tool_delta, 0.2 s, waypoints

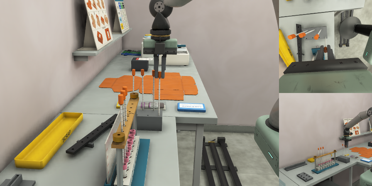R 69 234 963, 0 100 0, 100 0 -10, 11. Camera 442, 0 30 95, 100 0 0

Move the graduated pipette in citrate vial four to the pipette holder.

R500500505500500499498
